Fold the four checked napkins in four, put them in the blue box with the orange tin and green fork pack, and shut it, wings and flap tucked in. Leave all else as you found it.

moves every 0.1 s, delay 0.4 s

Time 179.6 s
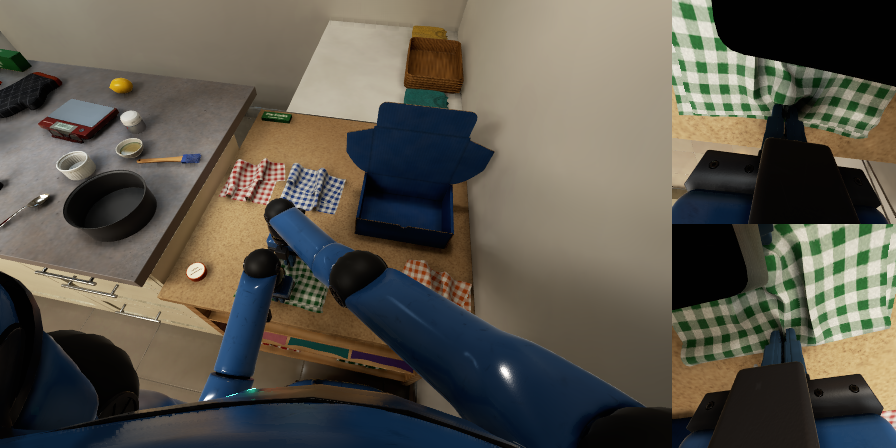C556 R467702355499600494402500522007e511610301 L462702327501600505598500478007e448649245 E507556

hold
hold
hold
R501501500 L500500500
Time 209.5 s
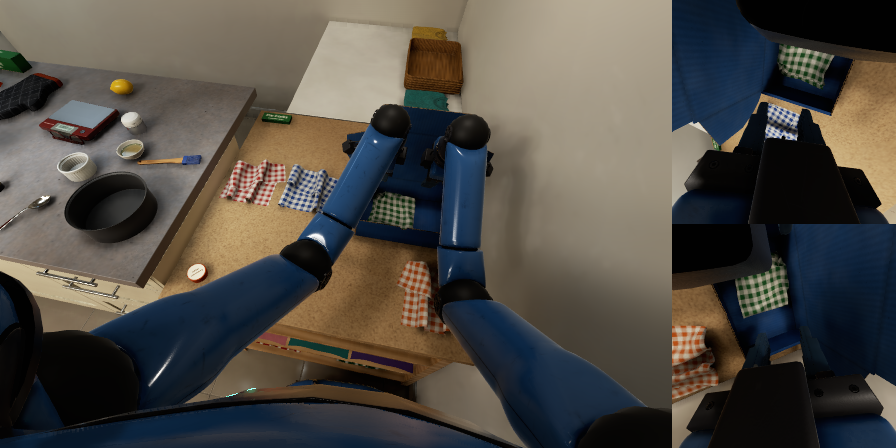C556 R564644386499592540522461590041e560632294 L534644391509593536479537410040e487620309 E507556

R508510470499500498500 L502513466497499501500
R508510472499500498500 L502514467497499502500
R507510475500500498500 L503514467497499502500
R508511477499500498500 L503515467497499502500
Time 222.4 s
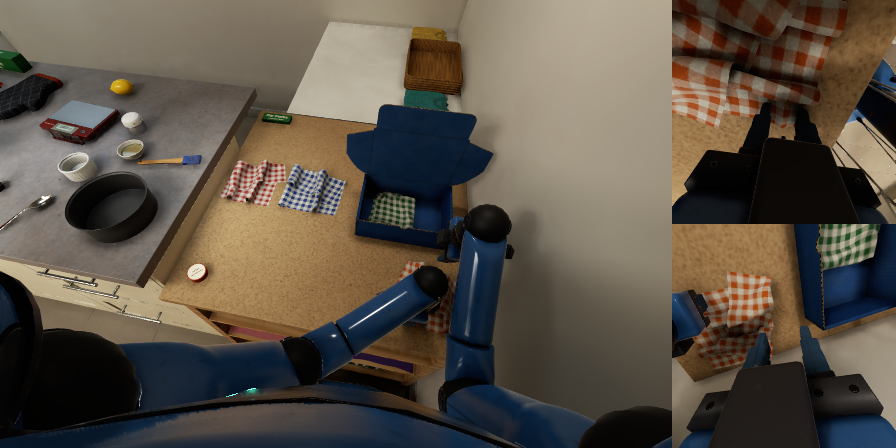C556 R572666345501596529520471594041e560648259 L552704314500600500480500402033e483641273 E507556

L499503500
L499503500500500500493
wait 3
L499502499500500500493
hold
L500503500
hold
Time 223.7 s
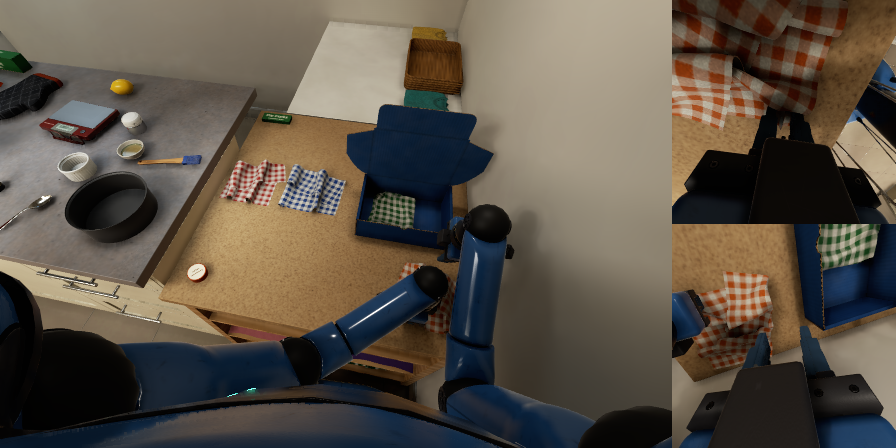C556 R572666345501596529520471594041e560648259 L552704314500600500480500402020e483641273 E507556

L499503500500500500495
hold
L500502499500500500495
hold
hold
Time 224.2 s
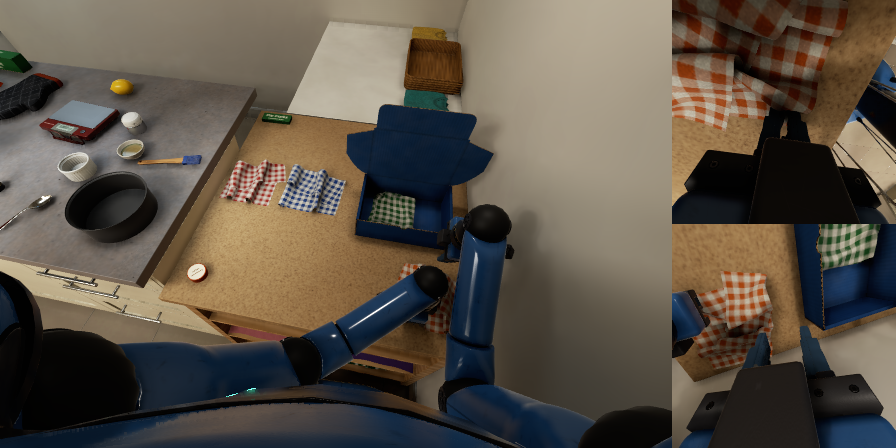C556 R572666345501596529520471594041e560648259 L552704314500600500480500402007e483641273 E507556

L499503499
R500500500
hold
hold
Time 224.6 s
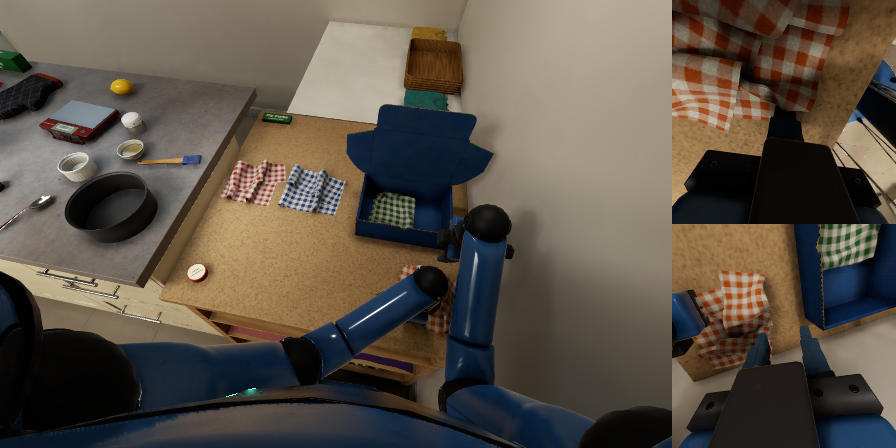C556 R572666345501596529520471594041e560648259 L552704314500600500480500402002e483641273 E507556

L498499500
L496495500
L493490501
L489488501500500501500
R499501497498500499500 L483491502
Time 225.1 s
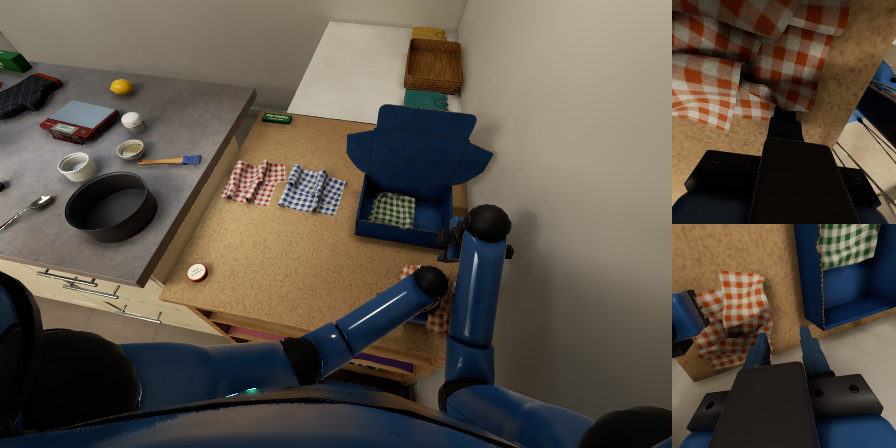C556 R572666345501596529520471594041e560648259 L551703314500600500480500402002e483641273 E507556

R498503494497500499500 L479495503
R498505491497500500500 L476497504
R498507488497500500500 L474497505
R497509486497501499500 L472498505
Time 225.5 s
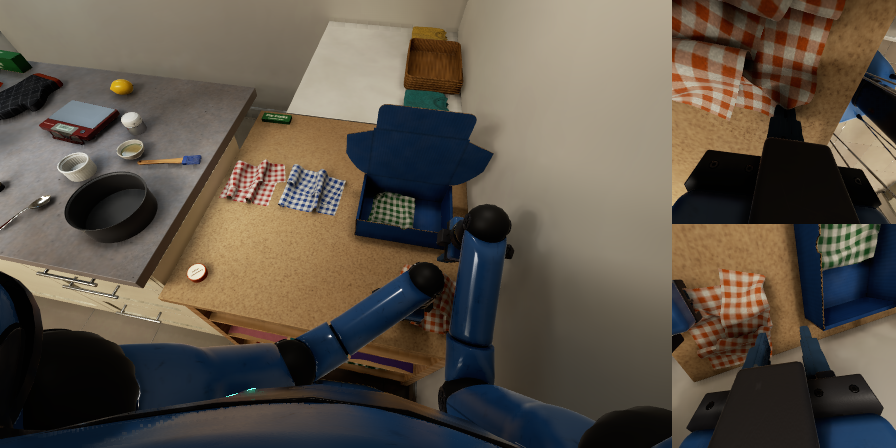C556 R572667345501596528520472594041e560648259 L546699314500600500480500402002e479643272 E507556

R497510485497501499500 L472499505
R497510484497500500500 L473499505
R497511483496500500500 L473499504
R497511483496500500500 L474500504
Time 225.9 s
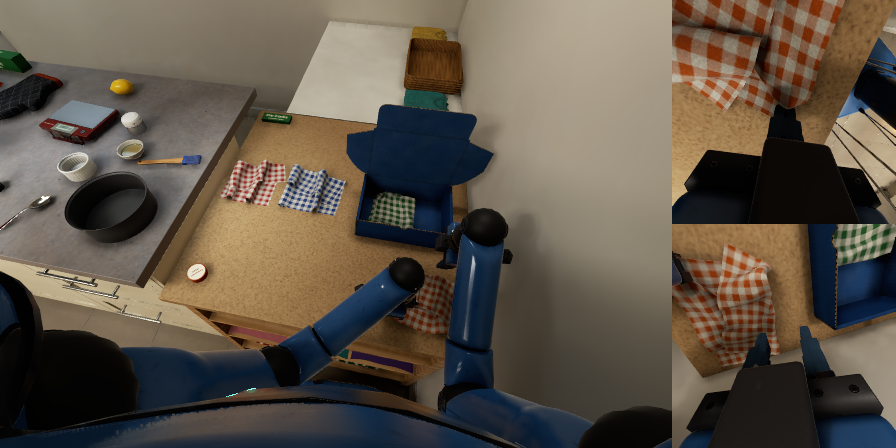C556 R571670340502597524520476595041e559648255 L535698316500600500480500402002e471646269 E507556

R497511482496500500500 L476500505
R497512480496501500500 L477500505
R496513478496501501500 L476500505
R495514477496501501500 L477500505
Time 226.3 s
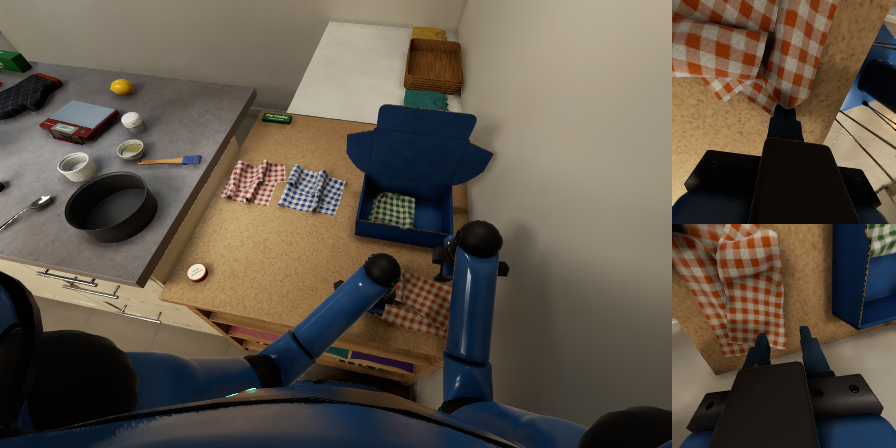C556 R570674333502598518520482596041e558649250 L523698318500600500480500402002e464648266 E507556

R495514477497501500500 L478501505
R496513478497500500500 L480501505
R497512480497500501500 L483501504
R497509485 L488500503
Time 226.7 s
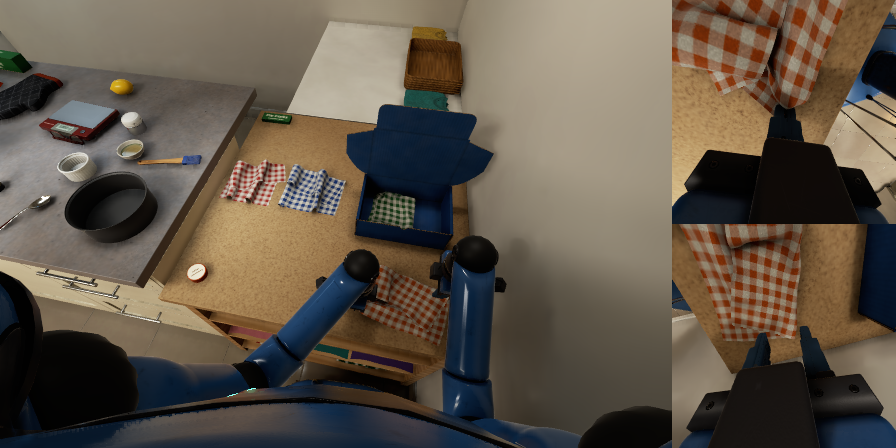C556 R568680323502599512522488597041e557650242 L513698321500600500480500402002e459649263 E507556

R498505490498500500500 L492500502
R499502495
L499500500
hold
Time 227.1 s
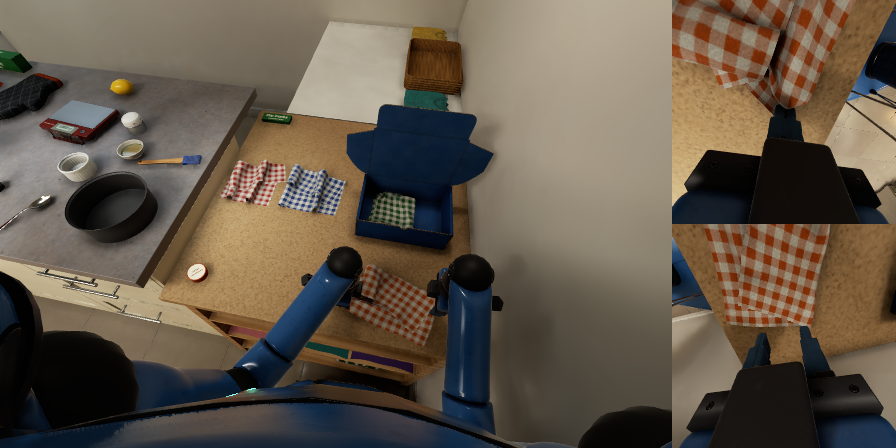C556 R566686315501600509522491597041e556650233 L505698323500600500480500402002e456649261 E507556

R500500500
hold
hold
L499500501
L497500501
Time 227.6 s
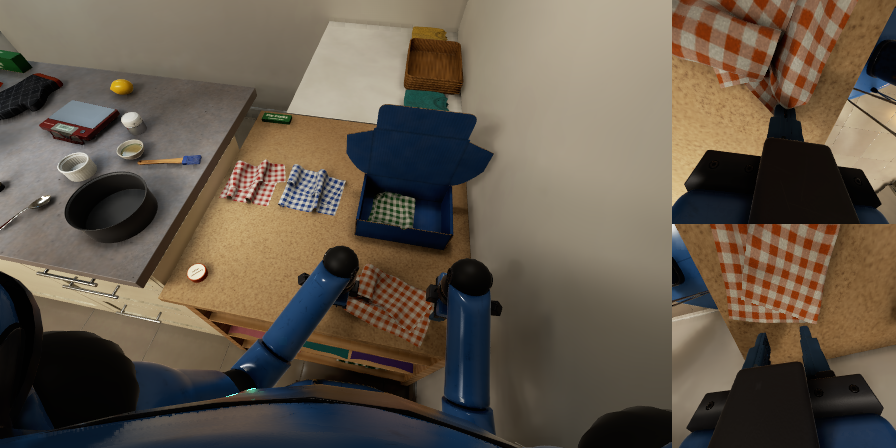C556 R566686313501600507522493597041e556649233 L504698323499600500480500402002e456649261 E507556

L497500501
hold
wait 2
R497500496500502500500
R493501491499503500497
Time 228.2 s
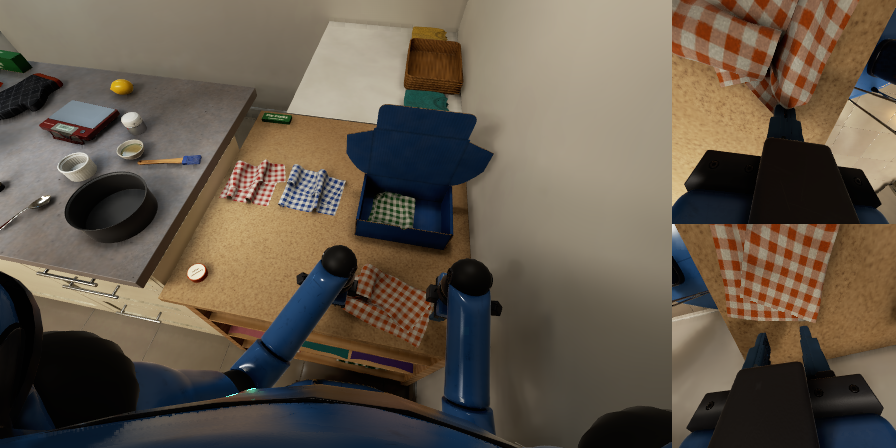C556 R566686313501600507522493597041e556649233 L503698323500600500480500402002e455649260 E507556

R489502485499505501500
R486504481498508501500
R485507479497510501500
R485510480497510501500
R488512485497510501500
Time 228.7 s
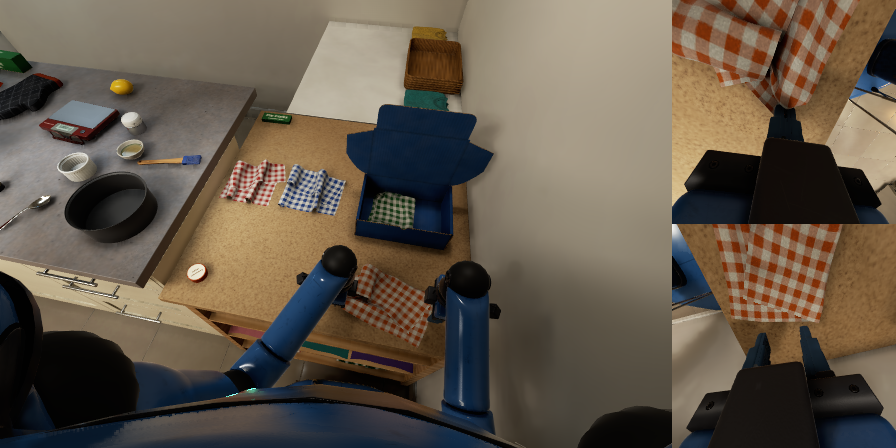C556 R564687311501600506525493596041e556649229 L503698323499600500480500402002e455649260 E507556

R493514490497510501500
R497516495498507501500
R499516499
R500513500
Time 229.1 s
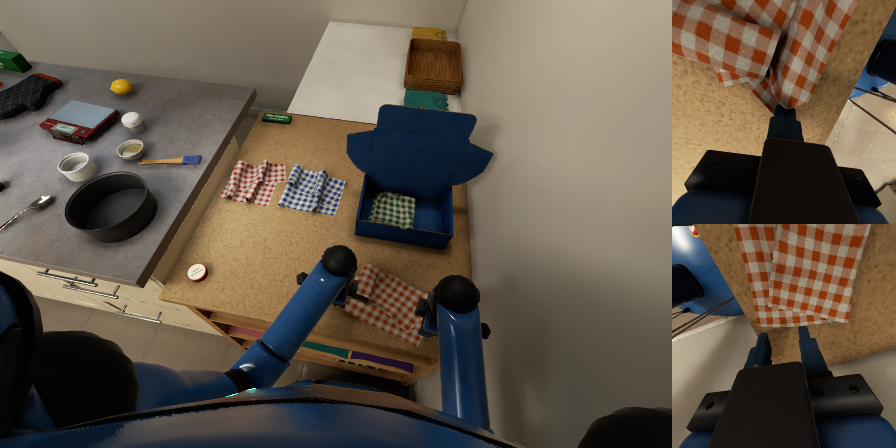C556 R557690302501600503540497592038e557648222 L503698323499600500480500402002e455649261 E507556

R500509500
hold
R500501499
hold
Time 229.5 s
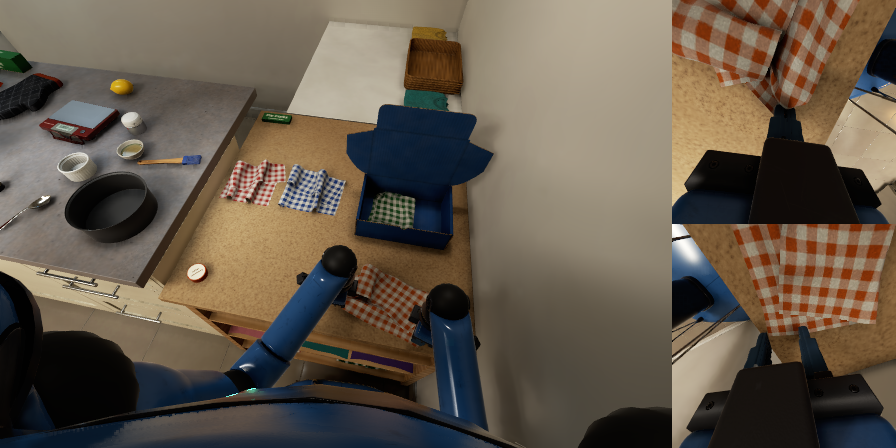C556 R556697300500600500547500588038e557648221 L503698323499600500480500402002e455649260 E507556

R500500500
hold
R500500500
R501501499
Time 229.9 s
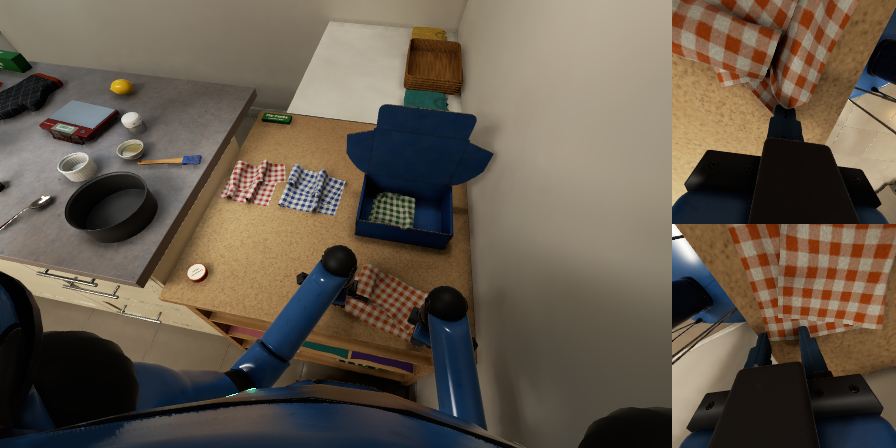C556 R556699300500600500547500588038e557648220 L503698323499600500480500402002e455649260 E507556

R501503498
R501505498
R501505499
R501505500
R500504500
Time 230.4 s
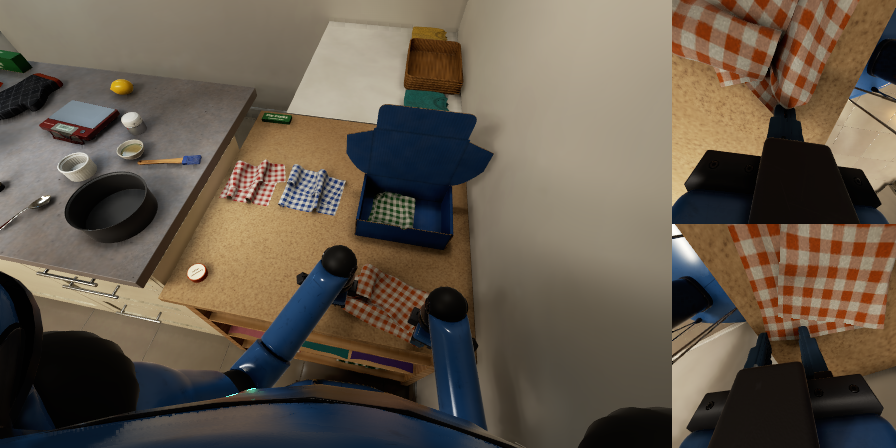C556 R556700300500600500547500588038e557648220 L503698323499600500480500402002e455649260 E507556

R500502500
R500501500
hold
hold
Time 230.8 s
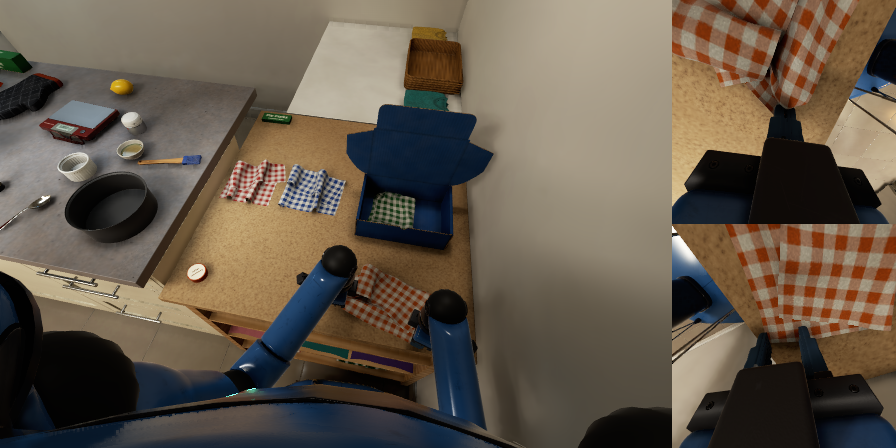C556 R557702300500600500547500588038e557647220 L503698323499600500480500402002e455649260 E507556

hold
R500502500
R500504500
R500505500
R500504500
R500502500500500500497
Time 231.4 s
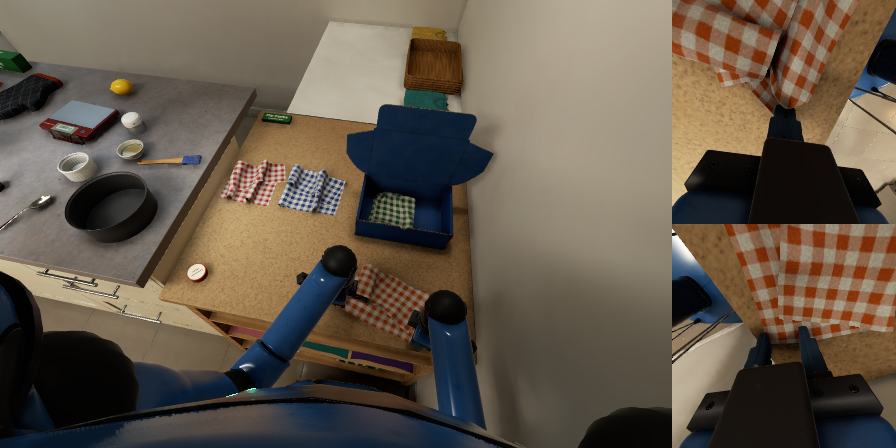C556 R557702300500600500547500588038e557647220 L503698323499600500480500402002e455649260 E507556

R500501500
hold
hold
hold
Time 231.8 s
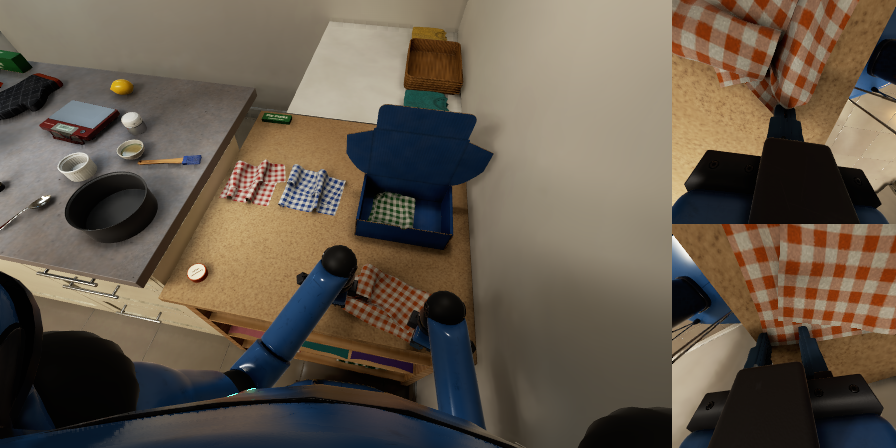C556 R557704300500600500547500588038e557648220 L503698323499600500480500402002e455649261 E507556

R500501500500500500497
R500501500500500500508
R500502500500500500497
hold
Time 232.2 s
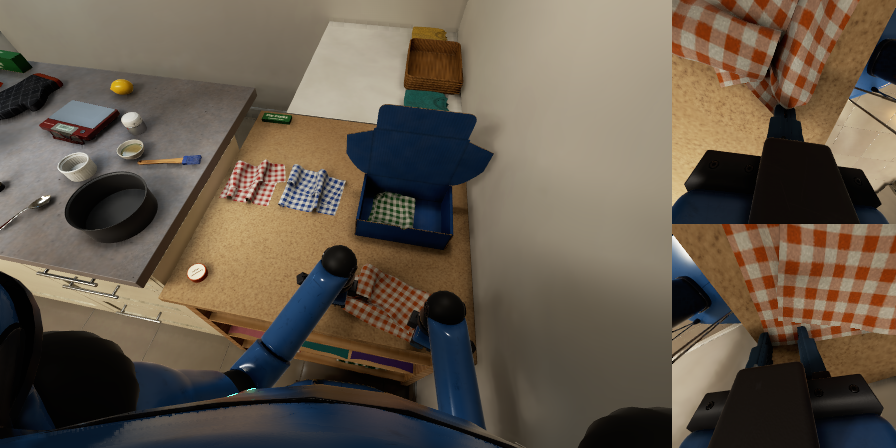C556 R557703300500600500547500588035e557647220 L503698323499600500480500402002e455649261 E507556

R500501500500500500493
hold
R500501500500500500497
hold
R500502499500500500496
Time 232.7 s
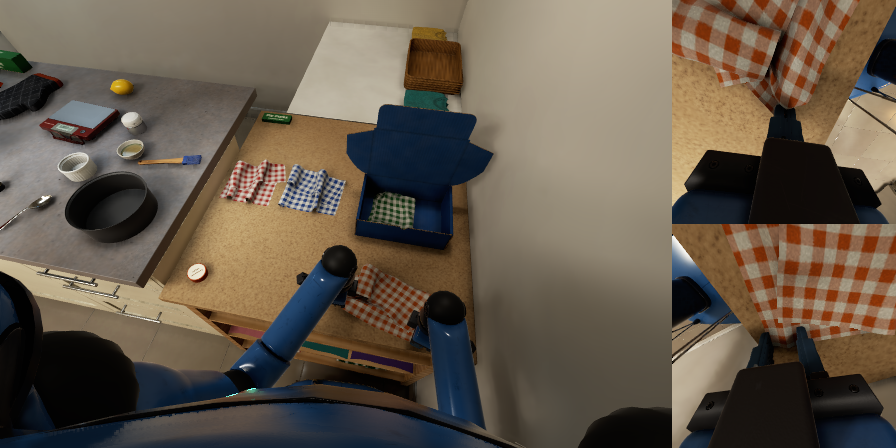C556 R557704300500600500547500588026e557647220 L503698323499600500480500402002e455649261 E507556

hold
R500501500500500500496
hold
R500501500499500500496
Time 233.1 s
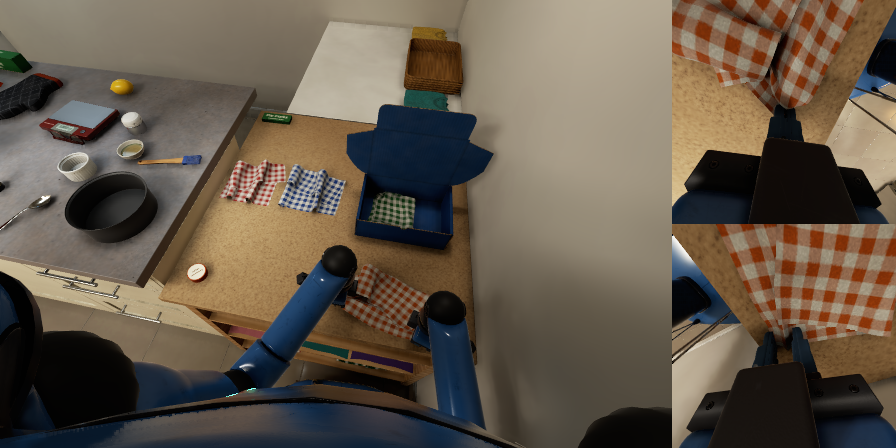C556 R557704300500600500547500588019e557647220 L503698323499600500480500402002e455649261 E507556

hold
R500502500500500500497
hold
R500501499500500500497
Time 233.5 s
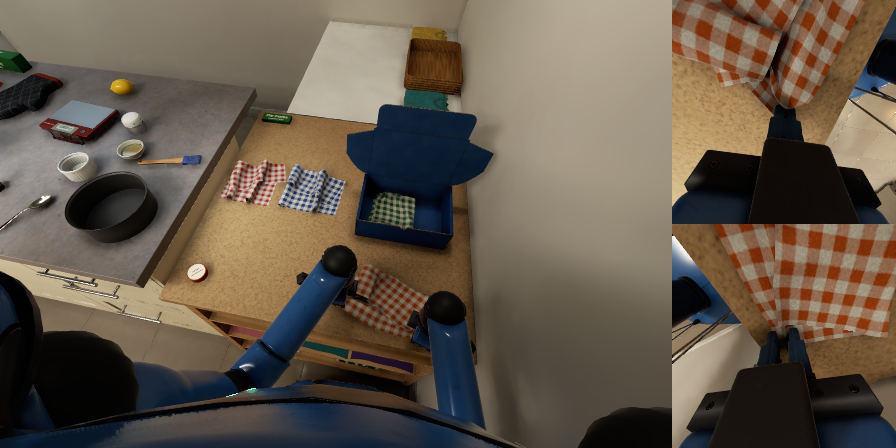C556 R557703300500600500547500588011e557648220 L503698323499600500480500402002e455649261 E507556

hold
hold
R500502499
hold
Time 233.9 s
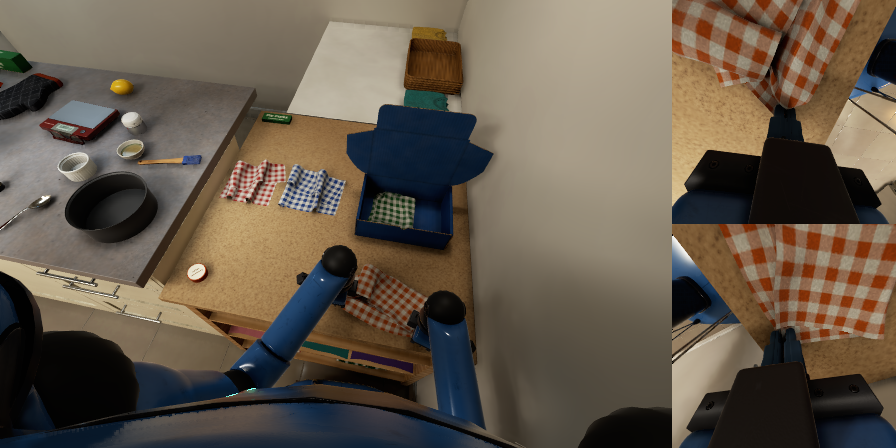C556 R557703300500600500547500588002e557647220 L503698323499600500480500402002e455649261 E507556

hold
hold
hold
R500501499
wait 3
R500498501500499500500 L500498501500502500500
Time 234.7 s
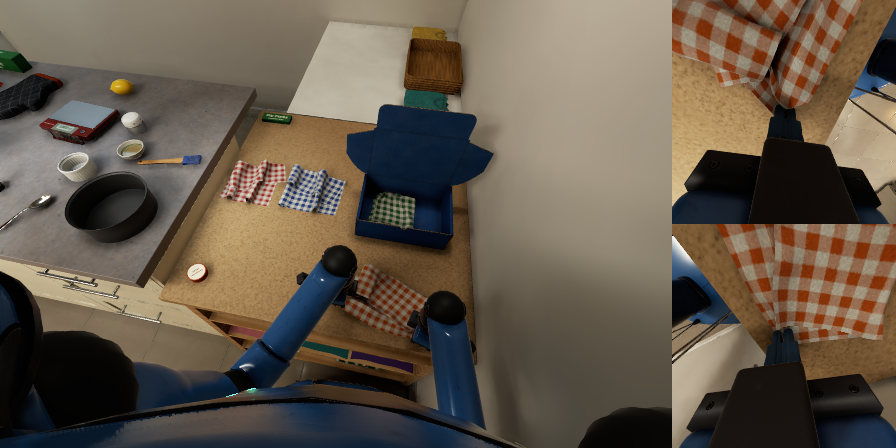C556 R557703300500600500547500588002e557647220 L503698323499600500480500402002e455649260 E507556

R500493503501497500500 L499496502501504500500
R499485506502496499500 L498493504502506499500
R498479508502495499500 L497490505503509499500
R497476511503494499500 L495487506503509499500
R495476513503493498500 L492485507504507499500
R492478515504494498500 L488484509504503499500
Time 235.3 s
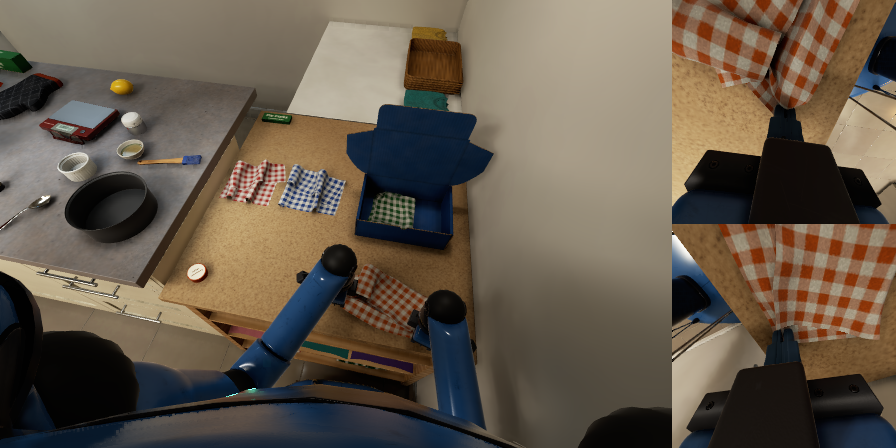C556 R557701301500600501544499590002e557648220 L503697324500600501476501403002e455649260 E507556

R488479517504496499500 L485483509504499499500
R484480519504497499500 L482482510505496498500
R481481519504496498500 L479481510505496498500
R478482519505496499500 L476481510504497499500
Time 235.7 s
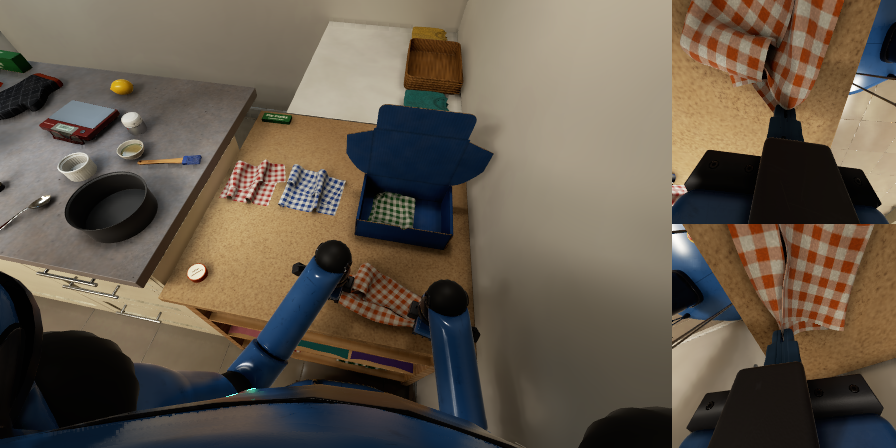C556 R555691306502600506536494593002e558648225 L500691327502600506465507407002e454649259 E507556

R476483519505497499500 L474481510504497499500
R475484517504497499500 L472483510504496499500
R474485515504496499500 L471484509505496499500
R473487513505496499500 L472485508505496500500
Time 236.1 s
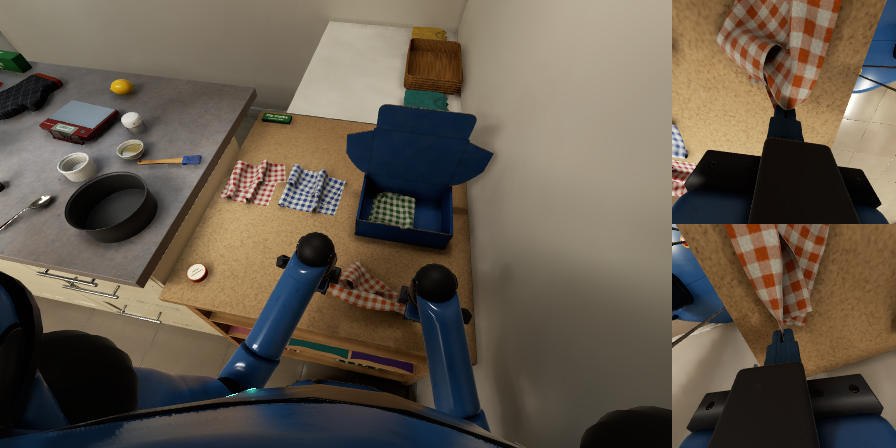C556 R547682314504599513530487595002e558650233 L492683331505599513470514406002e452650257 E507556

R473488510505497499500 L472487507504496500500
R473489507504497499500 L472489505504497499500
R474490505503497500500 L473490503504497499500
R474491504502497500500 L473491502503497500500
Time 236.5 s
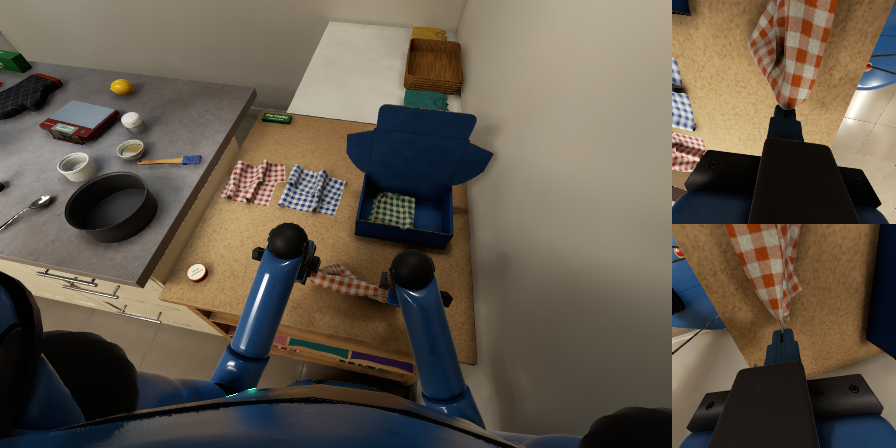C556 R536675321505598520524480595002e556650241 L479675335506598520475521405002e450650255 E507556

R473491504502497500500 L472491501502497500500
R472492504503497500500 L471491500503497500500
R471492504503497500500 L470492498503498500500
R470493503503497500500 L469493497503498500500
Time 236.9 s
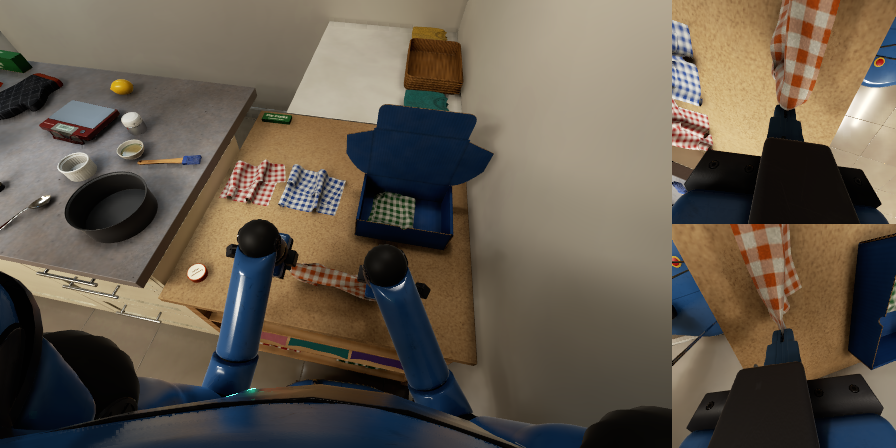C556 R524671325505597526520474594002e553649247 L467670338506596526480526406002e450650252 E507556

R470494502503498500500 L469494497503497500500
R473495503502498500500 L472495496502497500500
R477496502502498500500 L476497496502498501500
R483498501 L482498497
